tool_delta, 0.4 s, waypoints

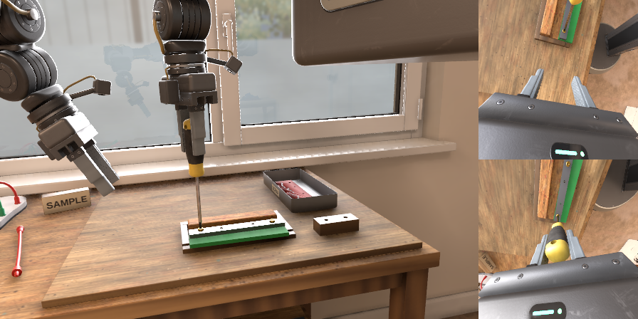R -86 110 587, 0 100 0, 58 0 -82, 33. L -229 158 559, 47 88 10, 21 0 -98, 56. Camera 1048, -1 23 97, 100 5 0

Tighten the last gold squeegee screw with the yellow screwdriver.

R501498502500500605468 L500499500
